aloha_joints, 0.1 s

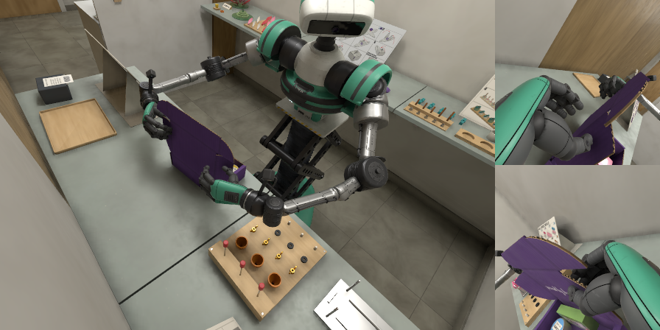R joints 57 40 -40 61 137 -67 -8, 600 -160 1004, -33 92 -22, 92 36 13, 1, tips 16 40 122, 21 56 124, 4 55 123, -12 65 121, -27 58 109. L joints 62 39 -53 69 140 -57 -7, 588 78 999, -39 -89 -25, -90 42 -11, 38, tips 15 -20 124, 21 -73 125, 4 -73 125, -12 -74 122, -28 -76 110. Torso joints 239. Base. Camera 903 476 1574, -51 -45 -73, -74 67 11
[1.080, 0.680, -0.918, 1.196, 2.442, -0.992, -0.126, 0.40, 0.015, -0.020, 0.124, 0.021, -0.073, 0.125, 0.004, -0.073, 0.125, -0.012, -0.074, 0.122, -0.028, -0.076, 0.110, 1.000, 0.700, -0.692, 1.069, 2.386, -1.163, -0.147, 0.01, 0.016, 0.040, 0.122, 0.021, 0.056, 0.124, 0.004, 0.055, 0.123, -0.012, 0.065, 0.121, -0.027, 0.058, 0.109, 0.239, 0.000, 0.000, 0.000]

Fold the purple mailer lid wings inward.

[1.079, 0.681, -0.918, 1.196, 2.443, -0.992, -0.126, 0.40, 0.015, -0.020, 0.124, 0.021, -0.073, 0.125, 0.004, -0.073, 0.125, -0.012, -0.075, 0.122, -0.028, -0.076, 0.110, 0.993, 0.698, -0.695, 1.089, 2.382, -1.154, -0.141, 0.03, 0.014, 0.036, 0.122, 0.021, 0.054, 0.123, 0.004, 0.054, 0.123, -0.012, 0.066, 0.121, -0.027, 0.058, 0.109, 0.239, 0.000, 0.000, 0.000]
